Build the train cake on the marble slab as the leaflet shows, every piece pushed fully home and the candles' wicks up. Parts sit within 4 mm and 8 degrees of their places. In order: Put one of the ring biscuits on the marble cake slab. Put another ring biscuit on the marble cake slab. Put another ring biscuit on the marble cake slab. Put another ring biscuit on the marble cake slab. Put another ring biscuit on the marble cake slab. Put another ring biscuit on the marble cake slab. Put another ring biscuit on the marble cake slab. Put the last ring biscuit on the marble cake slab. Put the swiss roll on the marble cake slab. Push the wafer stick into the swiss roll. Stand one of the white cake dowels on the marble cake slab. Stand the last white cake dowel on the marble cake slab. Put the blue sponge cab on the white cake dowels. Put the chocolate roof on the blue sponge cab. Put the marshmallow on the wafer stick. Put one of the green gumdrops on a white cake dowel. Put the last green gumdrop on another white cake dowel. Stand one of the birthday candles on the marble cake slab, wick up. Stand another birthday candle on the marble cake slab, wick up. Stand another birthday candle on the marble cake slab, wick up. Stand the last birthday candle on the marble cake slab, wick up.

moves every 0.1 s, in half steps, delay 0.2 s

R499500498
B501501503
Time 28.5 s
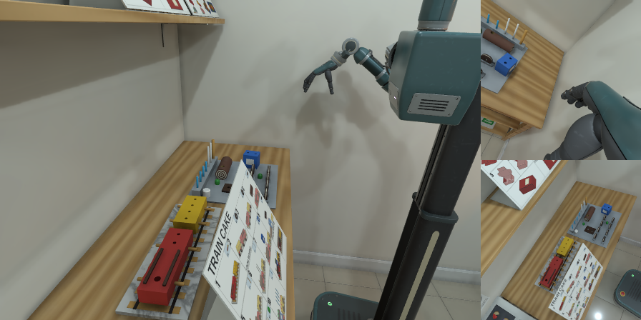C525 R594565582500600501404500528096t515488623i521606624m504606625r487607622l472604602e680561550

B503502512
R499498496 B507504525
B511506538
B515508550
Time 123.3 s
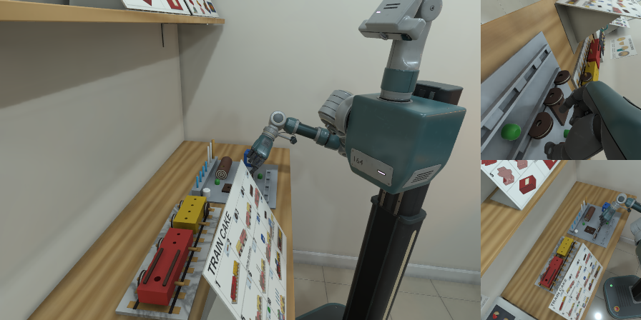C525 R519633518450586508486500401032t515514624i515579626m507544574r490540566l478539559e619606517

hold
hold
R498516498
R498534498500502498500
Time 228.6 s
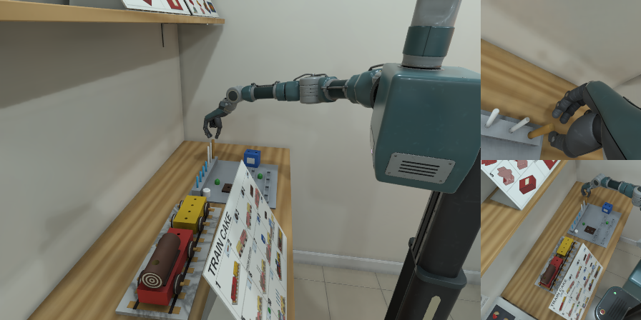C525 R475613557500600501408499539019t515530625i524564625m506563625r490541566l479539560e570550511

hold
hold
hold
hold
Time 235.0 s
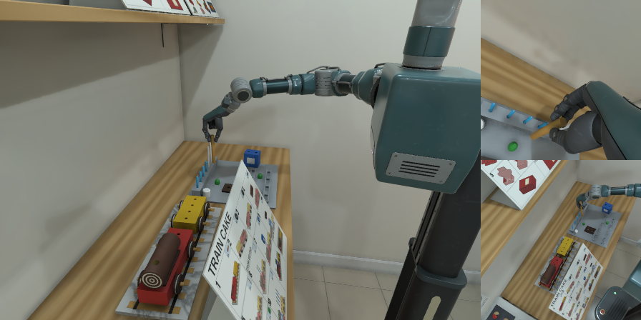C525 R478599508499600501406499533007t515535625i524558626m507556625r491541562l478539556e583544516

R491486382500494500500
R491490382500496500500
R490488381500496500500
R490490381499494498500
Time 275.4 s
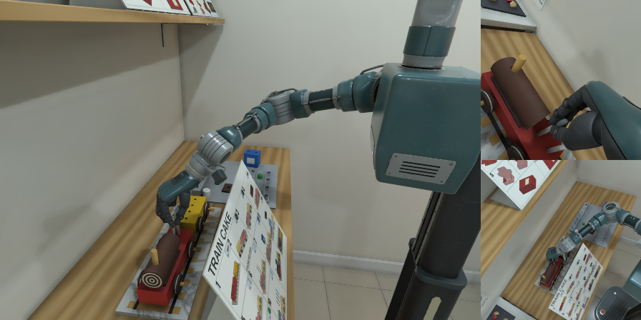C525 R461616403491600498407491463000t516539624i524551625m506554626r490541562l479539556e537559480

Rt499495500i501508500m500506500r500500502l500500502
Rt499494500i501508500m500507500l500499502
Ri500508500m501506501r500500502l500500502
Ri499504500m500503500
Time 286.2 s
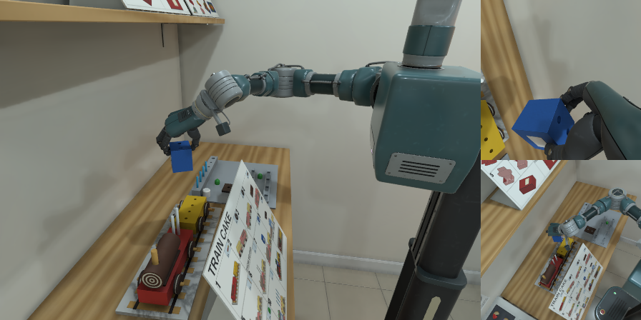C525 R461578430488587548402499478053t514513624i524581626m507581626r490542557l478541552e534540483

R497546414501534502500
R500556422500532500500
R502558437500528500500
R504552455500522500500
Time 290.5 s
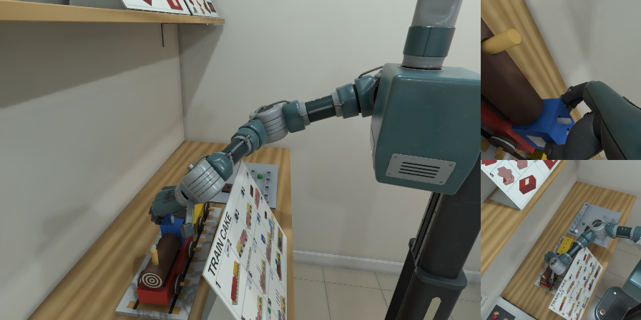C525 R461619407506586550401500511053t515513624i524581626m507581626r490542557l478541552e526564450

hold
hold
hold
hold
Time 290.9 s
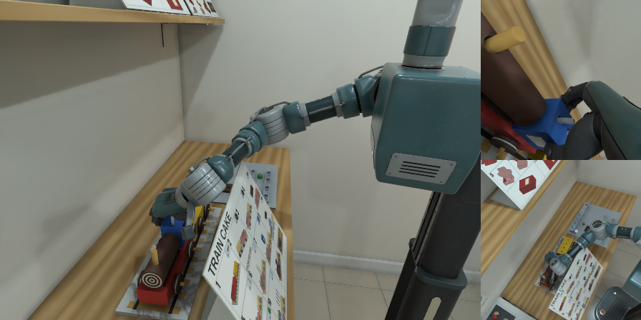C525 R461619407505586550401499511053t515513624i524581626m507581626r490542557l478541552e526564450

hold
R502500499t500504500i500498500m500498500
Rt500501500i500499500m500499500
Rt500499500i500501500m500501500
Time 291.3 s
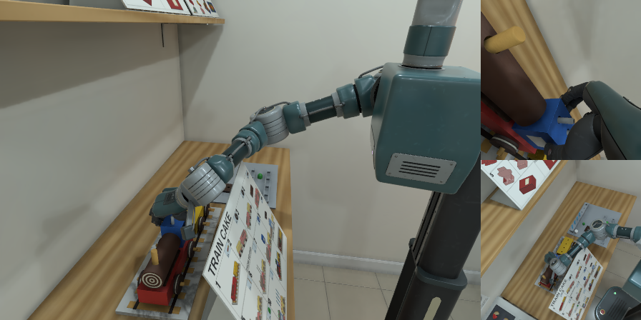C525 R461619407505586550401499511053t515513624i524581626m507581626r490542557l478541552e526564450

Rt500499500i500502500m500502500
Rt500498500i500503500m500503500
Rt500497500i500503500m500503500
Rt500496500i500504500m500504500r500500502l500499502
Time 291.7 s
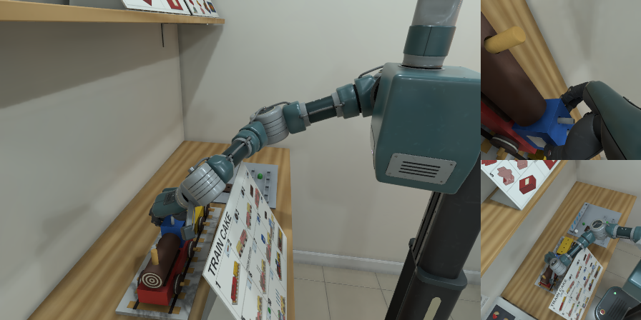C525 R461619407505586550401499511056t515511624i524582626m507582626r490542557l478541552e526564450

Rl500499504
Rr500498506
Rr500500504l500500503
Rr500501504
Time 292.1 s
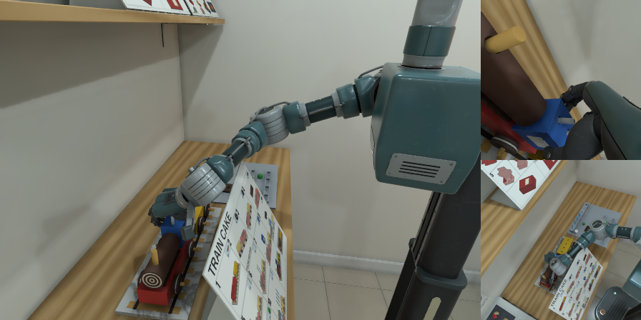C525 R461619407505586550401499511064t515508624i524586626m507586626r490542559l478540555e526564450

Rr500500502l500500502
hold
Rr500499501
Rr500499502l501499502
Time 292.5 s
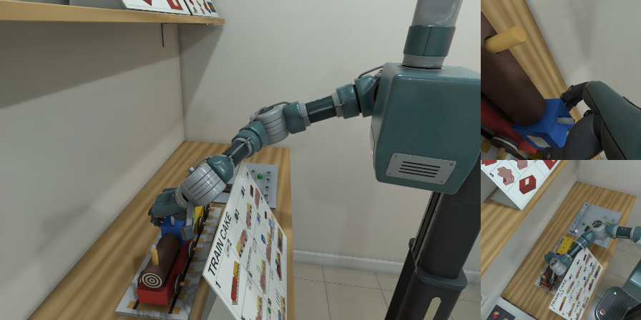C525 R461619407505586550401499511064t515507624i524586626m507586626r490541565l478540558e526564450

R502496499
R502484499l501499501
R502468499
R502454499
R503448498
R502452499
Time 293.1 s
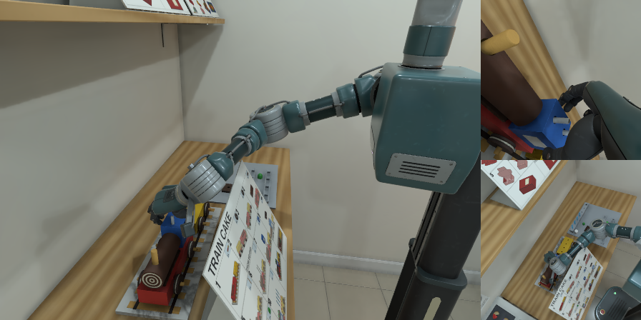C525 R461615407505586550401499511065t515507624i524586626m507586626r490540566l479539560e525562451

R502460499
R502476499
hold
hold
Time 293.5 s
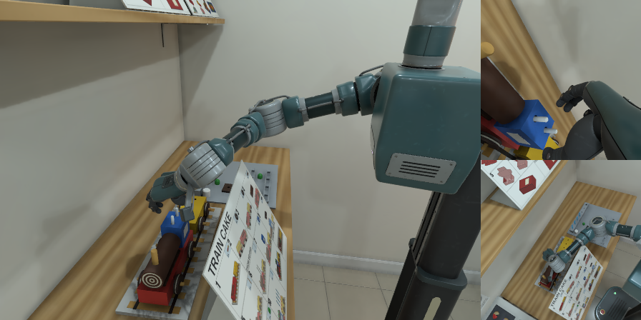C525 R461606407505586550401499511065t515507624i524586626m507586626r490540566l479539559e524559452

hold
Ri499501500
Rt500496501i498505501m499491498
Rt500489501i495512500m498473484
Rt500484500i494515499m499460462
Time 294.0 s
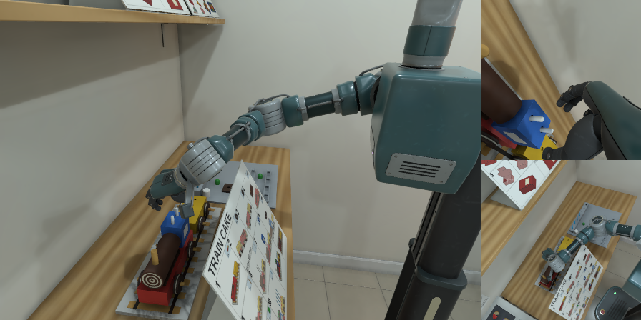C525 R461606407505586550401499511066t515506624i523588626m506584625r490540566l479539560e524558452

Rt501486498i494513497m501471456
Ri496507498m501487468
hold
hold
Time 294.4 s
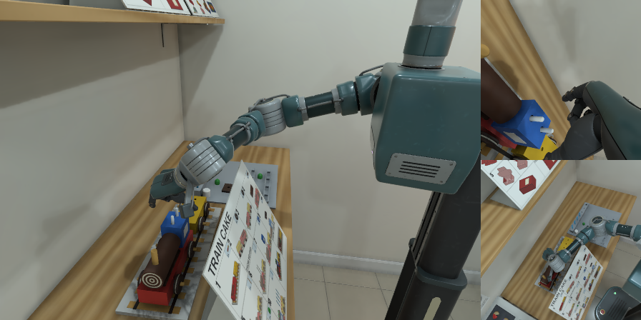C525 R461606407505586550401499511071t515489623i516605624m506544579r490540566l479539560e524558452

hold
R512486523497490499500t500510501i500495501m500500499e506490539
R524476549496478500500t500516502i500490502e519482585
R537476581493466500500t499516501i499488501
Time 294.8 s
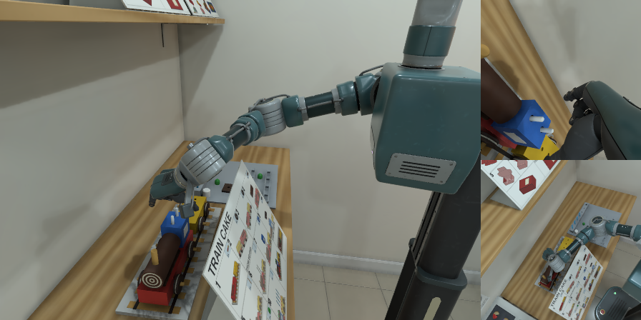C525 R461605408504587550400500509068t516491623i515604624m506543575r490540566l479539559e525558454

R544488595493458500500t499506500i499487500
R548502605492454498500t500504500i500495500
R549516606492454498500t500502500i500495500e602488641
R549528604492454495500t500507500i500496501r500500499
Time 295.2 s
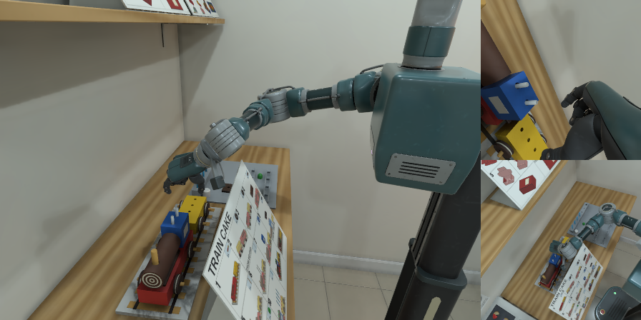C525 R468602426491589545402499482047t515505624i515589625m506544574r490540566l479539559e537556482

R547536600492454495500t500501500i500498500r499500500
R546544599492454495500t500504500i501495500r500500499
R543548598492454495500t500498500i500501500r500500501e615472576
R543550598492454495500i500501500
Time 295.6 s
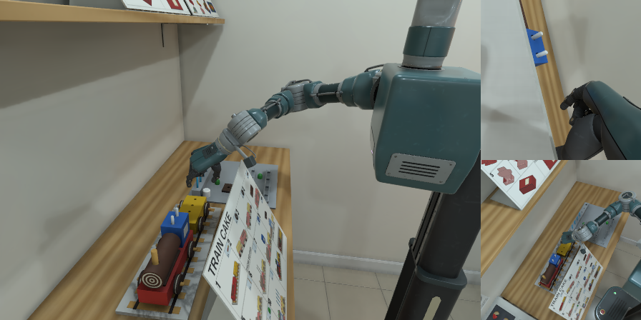C525 R477609447480591536413500451041t515509625i515585626m506544574r490540566l479539559e560553505

R541550595492454495500
R537544583494460494500
R529536572495466496500r500500499
R525532562497470495500
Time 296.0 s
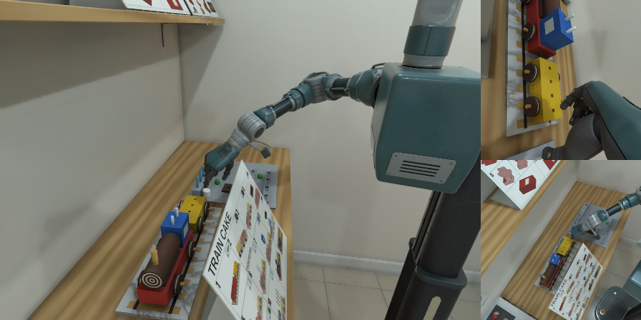C525 R486620465474593525432500426043t515507625i515586626m506544574r490540567l479539560e578546514

R524532560498470497500
R524532560497470495500
R527534561497470495500e533546500
R532538569498464494500e528556496
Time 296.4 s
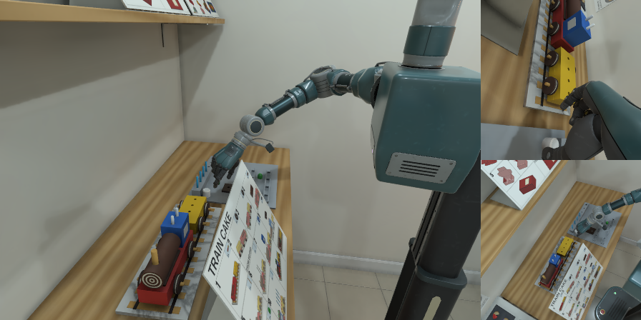C525 R491626479472595517449501414043t515507625i515586626m506544574r490540566l479539559e583544516

R537544581497458492500
R532540577497460495500
R526532559498468497500
R516518533501480497500
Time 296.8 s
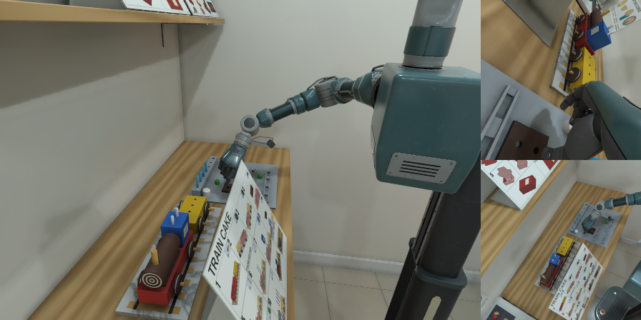C525 R497635494474596508473500404043t515507625i515586626m506544574r490540566l479539559e587553515

hold
R502500499
hold
hold
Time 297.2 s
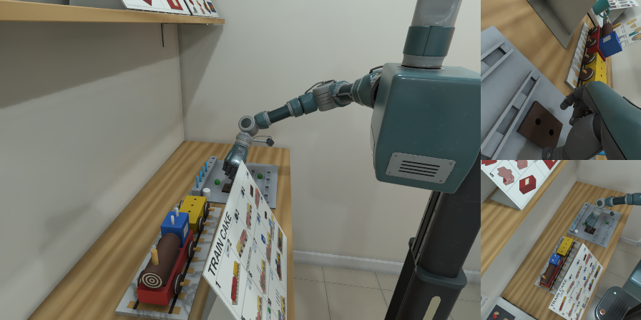C525 R499638498474597505481501402043t515507625i515586626m506544574r490540566l479539559e586555514

R501514497500500500500
R501530497
R502538496
R501532497
R501520497
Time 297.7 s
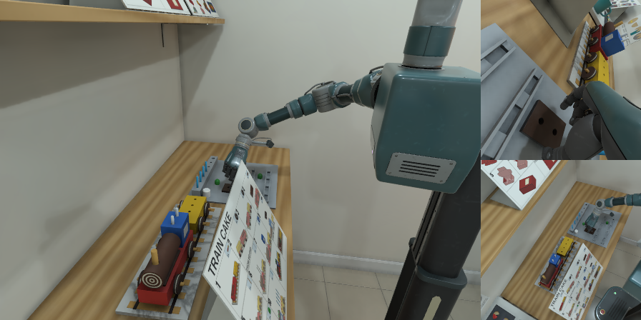C525 R499642498475597505481500402043t515507625i515586626m506544574r490540566l479539559e584558513

R501508497
hold
hold
Rt500502500i500498500
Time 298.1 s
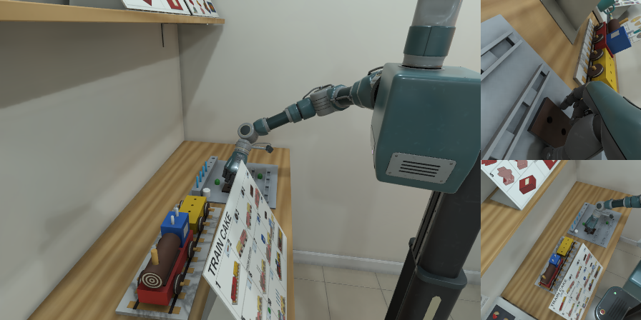C525 R499645498474597505481501402044t515507624i515586626m506544574r490540566l479539559e584559513

Rt500504500i500496500
hold
Ri500495500
Rt501504500
Ri501495500
Rt501504500i501495500
Rt501504500
Rt500505500i500495500
Rt501502500i501498500
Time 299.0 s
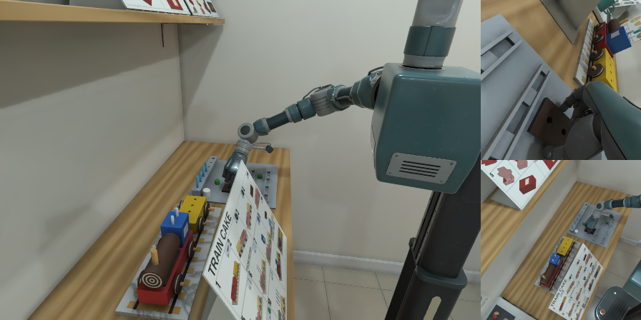C525 R499645498474596505481500402037t514510624i515581625m506544574r490540566l479539559e584559513

Rt501506500i501494500m500500498r500501498l500500499
Rt501507500i501493500m500500497r500500497l500500497
Rt501508500i501492500m500500497r500500497l501500497
Ri501492499m500500497r500500497
Rm500500497r500500497l501501498
hold
Rm501500497r500500497l500500498
Rm501500497r500501498l500500498
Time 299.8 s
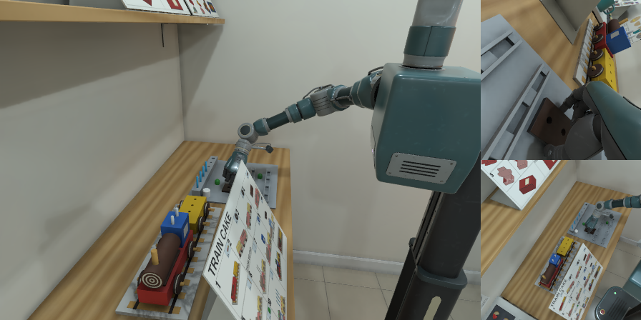C525 R499645498474596505481500402036t514511624i515580625m506544569r490540561l479540555e584559513

R502490496
R500470493500504500500m500501498r499501499l500501499
R493450478500512500500e510470512
R486442459500524500500
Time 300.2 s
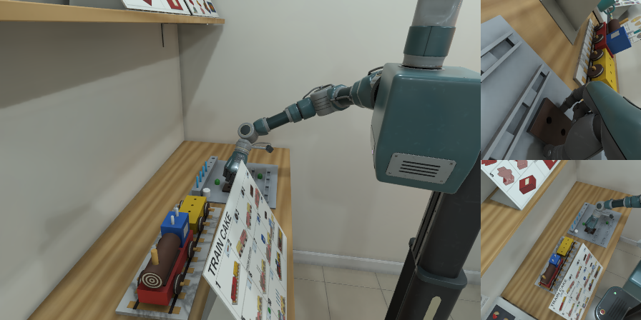C525 R499643498475597506481501402036t515511625i515579625m507544566r490541559l479540553e585558513

R478442436500534500500t500508499r500501499l500501499
R469442418500540500500
R464444409500542500500
R465448411500542500500
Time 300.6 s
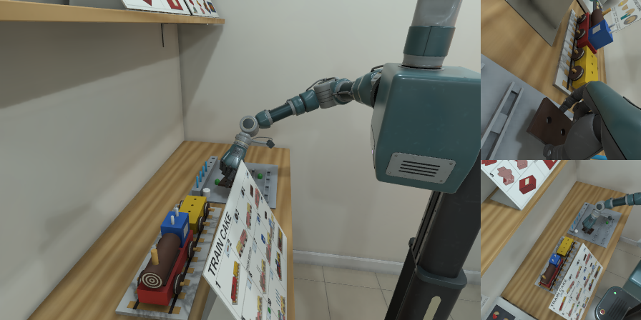C525 R495632487476596511460501408036t515511624i515580625m507545565r490542558l478541552e586551516

R469454413498540501500
R470456415498538501500e461488491
R469456413498538501500e461520484
R465454411500540500500e456534479
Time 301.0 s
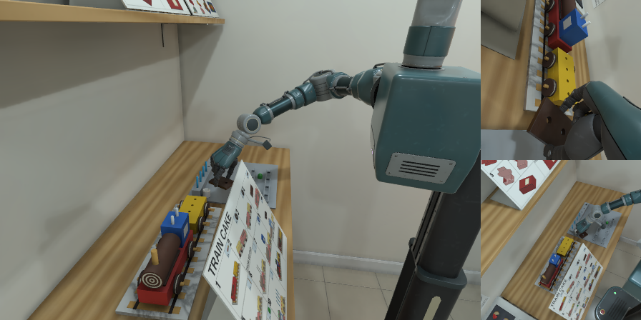C525 R487622470480596517437500423036t515511624i515580625m507545565r490542557l478542552e580546515

R463454408500544500500
R458450404500546500500
R457452399500548500500
R458454396501546502500
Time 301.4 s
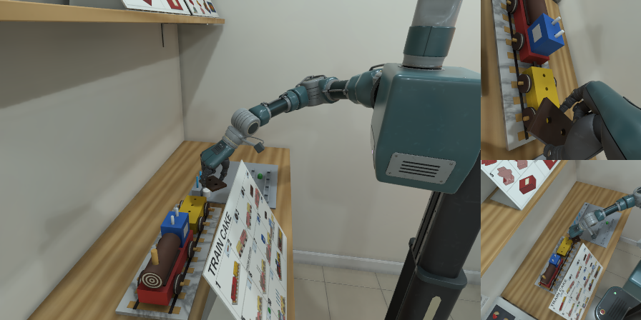C525 R480613452485597521417500444036t515511624i515580625m507545565r490542557l478542552e568552509

R458458396501546502500
R458464396500546500500e395508410
R457472395500546500500e397500397
R458484396500544500500
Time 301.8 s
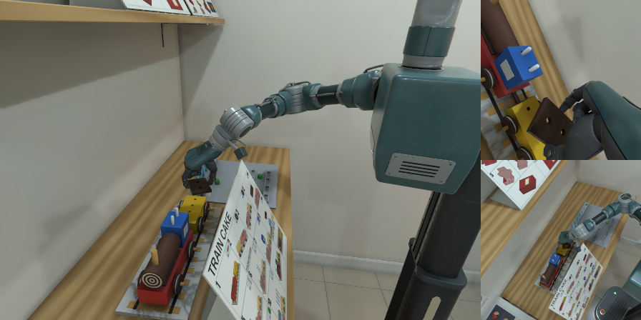C525 R471604432493597524403499474036t515511624i515580625m507545565r490542557l478542552e547556494

R459498398501542502500
R466510413501538502500
R475520431503530501500
R486522459502518499500
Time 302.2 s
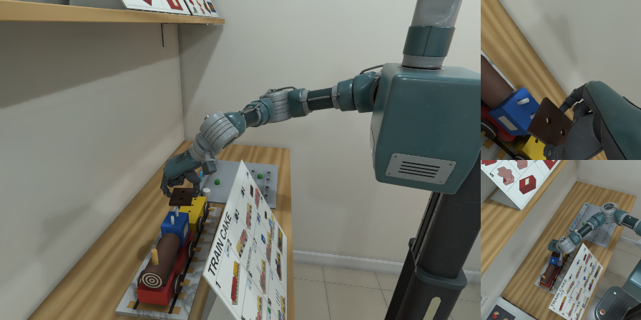C525 R463603412500597525400499504036t515511624i515580625m507545565r490542557l478542552e531558471

R495518482500508500500
R501508497
hold
hold
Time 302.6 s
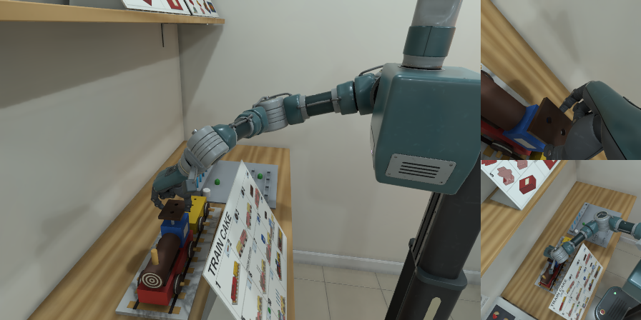C525 R461607407502597525401499512036t515511624i515580625m507545565r490542557l478542552e528560463

R502500499
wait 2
R500500500
R501502502501500502500
R501506502
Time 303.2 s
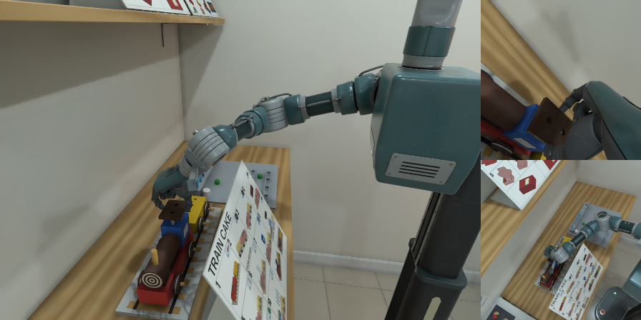C525 R461607407502597525401499512036t515511624i515580625m507545565r490542557l478542552e528560463

R502508499
R501508497
R501506497
Rt501508500
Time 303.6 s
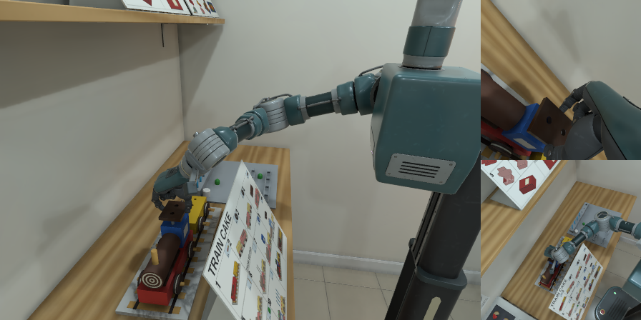C525 R460609408502597526401498512036t515511624i515580625m507545565r490542557l478542552e529561463

hold
hold
R502504499
R502510499
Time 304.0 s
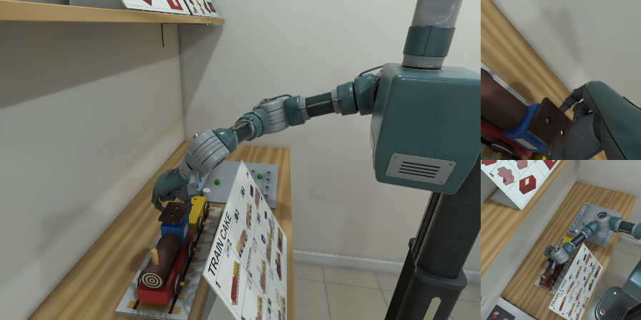C525 R460609408502597526401498512036t515511624i515580625m507545565r490542557l478542552e529561463

R502518499
R501518497
R502518496
R502512496e498500497
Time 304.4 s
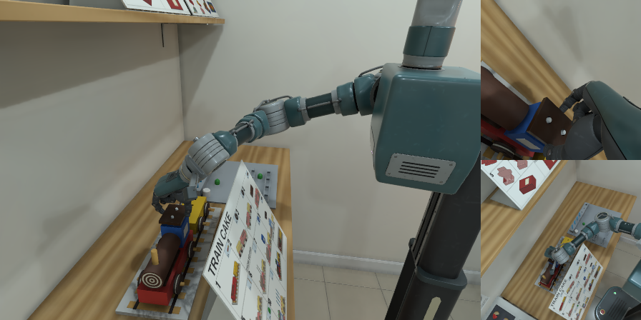C525 R460612408502597526401498512036t515511624i515580625m507545565r490542557l478542552e529563463

R502508499
hold
hold
R502500499
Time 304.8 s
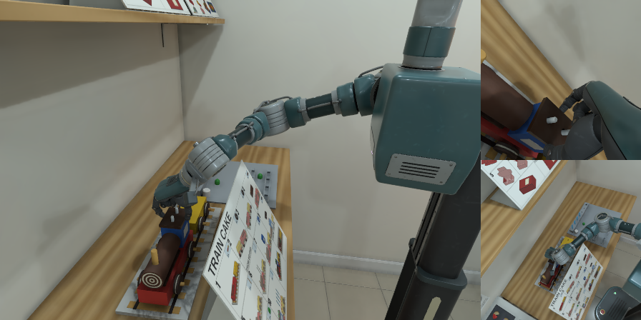C525 R460614407502597526401498512036t515511624i515580625m507545565r490542557l478542552e529563463

hold
hold
Rt500504500i500496500
Rt499500500i500499500
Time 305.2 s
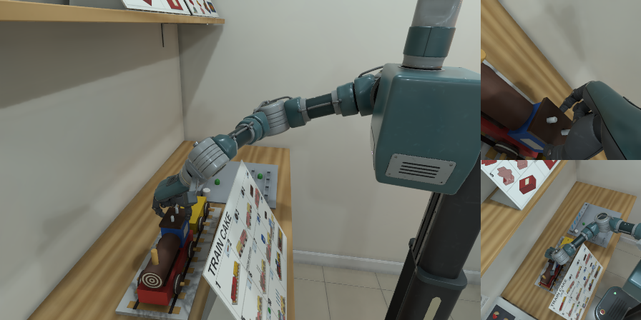C525 R460614408502597526401499512036t515511624i515580625m507545565r490542557l478542552e529563463

Rt500499500i500501500
Rt500498500i500502500
Rt500498500i500502500
Rt500497500i500503500
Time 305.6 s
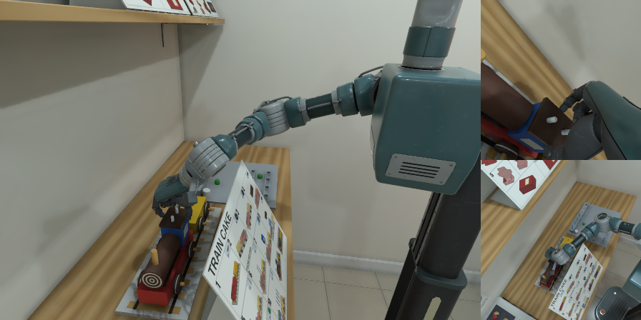C525 R460614408502597526401499512039t515509624i515581625m507545565r490542557l478542552e529563463

Rt500497500i500505500m500499503r500499502l500499502
Rm500499506r500499504l501497503
Rm500500506l501498503
Ri500501500m500500505l500500502
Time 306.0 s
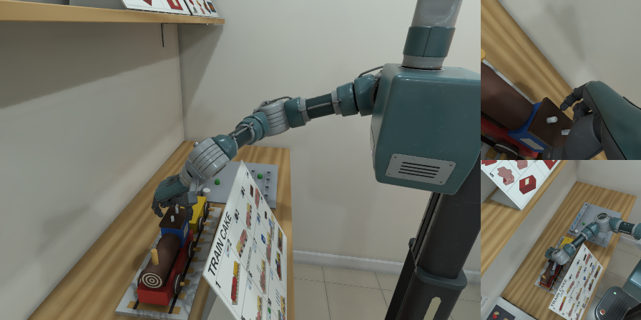C525 R460614408502597526401498512044t515506624i515586625m507544568r490541560l478540554e529563463

Rm500500504r500500502l500500502
Rr500500502
Rr500500502l500500502
Rr500500502
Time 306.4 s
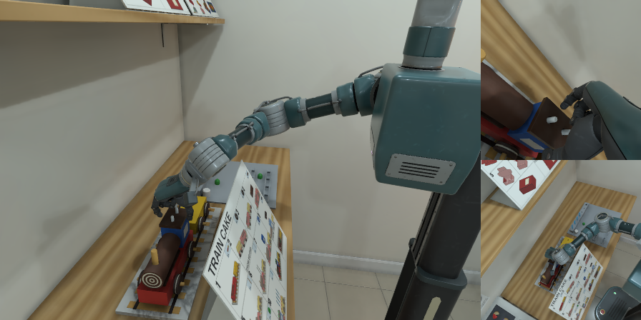C525 R460614408502597526401498512045t515506624i515587625m507544574r490541563l478539558e529563463

Rr500500502l501500502
R502496499r500500502
R502476499
R504454502502498499500t500502500i500497500l500500501
R510446512503490501500t500508500i500491500r500499501
R520454528504482500500t500511500i500488500
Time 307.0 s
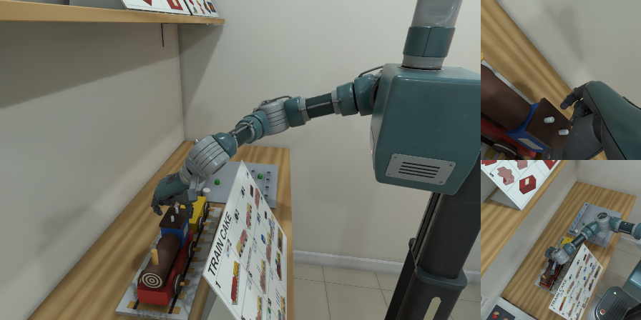C525 R460610408502597526401499512044t515506624i515586625m507544574r490541566l479539559e529561464

R533468555507472500500t500511500i500490500
R543480579507462500500t500508500i500495500e551476603
R550498596507458500500t500501500i500496500r500500499e570474617
R547508603508456502500t501510498i501487497m500500498r500500498l500500498e585480614
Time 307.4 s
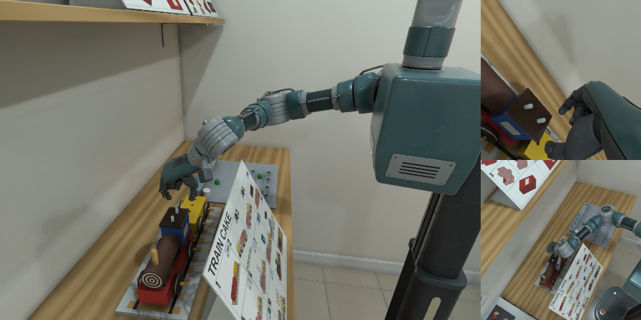C525 R466602418496595530400498493026t515518624i515574625m507544574r490540567l479539560e534556478

R541520605510454501500t500502500i500499500m499500500r500501500l501500500e595488605
R535528603510454501500t501508499i501494499m500500499r500500499l500500499e600486593
R530536602508454502500t500497501i500506502m500500501r500500501l500500501e601484580
R524542601508454505500i500505501m500500501e597484566
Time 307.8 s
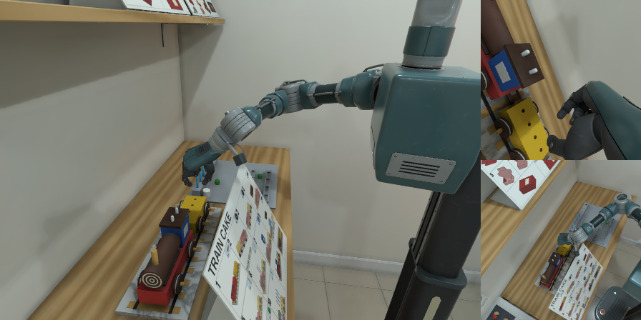C525 R474606440485593534408499462018t515524624i515568625m506544573r490540566l479539559e553553500

R517550601508454505500e589482555
R511554600508454505500e570478539
R504556595506454506500e548472527
R501558587504456507500e525464517
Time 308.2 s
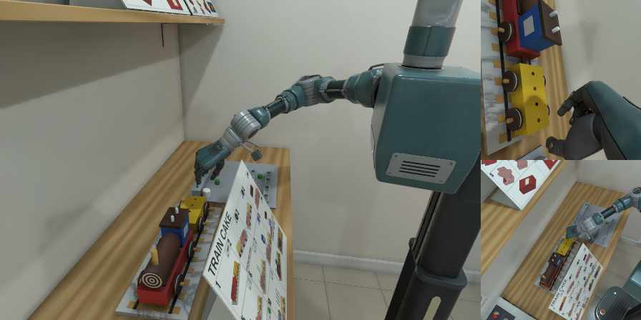C525 R477615461472590532425500434022t515521625i516573626m506544574r490540566l479539560e570549511

R496550569504464507500e502468506
R494540551503474505500e493482500
R493534538503478505500e496506498
R495534537503480505500e508536497
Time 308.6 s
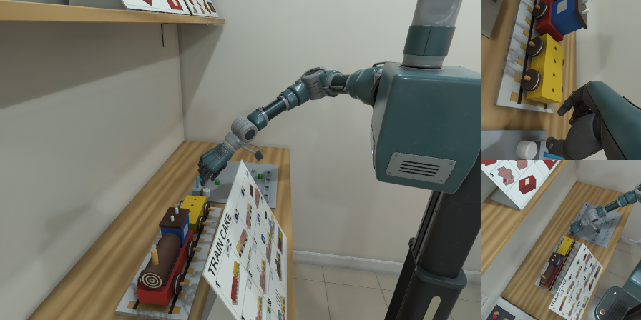C525 R476626476461588526444500417023t515521625i516573626m506544574r490540566l479539560e573543513

R496536535503478505500e520566494
R496540535502476503500
R498532527502480503500
R499516510
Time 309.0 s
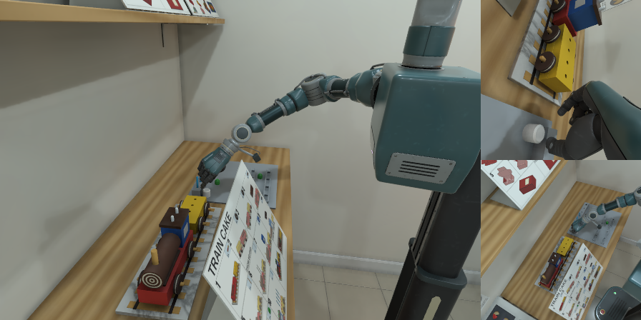C525 R475634484455587521457500410023t515521625i516573626m506544574r490540566l479539560e575553512

hold
hold
hold
hold
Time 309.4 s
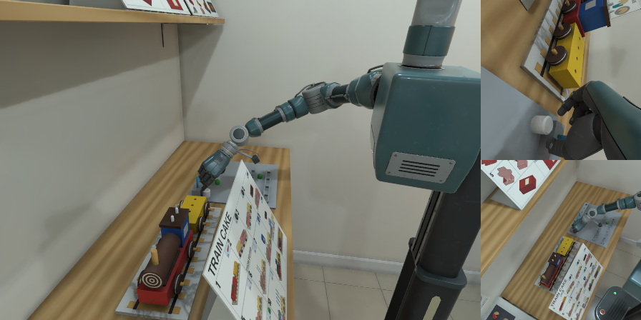C525 R474636486454586520461500408023t515521625i516573626m506544574r490540566l479539560e576557511

R501500497
R501512497
R501526497
R502534496
R502532496
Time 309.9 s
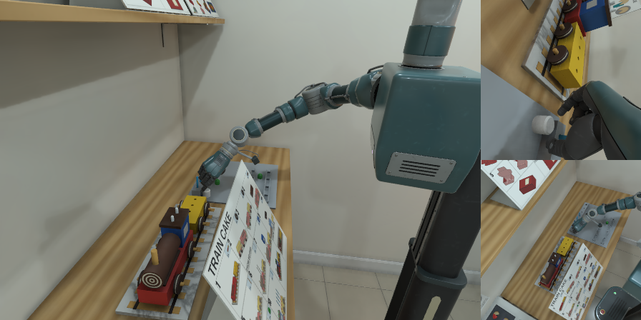C525 R474639486454586520461500408023t515521625i516573626m506544574r490540566l479539560e575559510

R502520496
hold
hold
R501498497t500504500i500496500
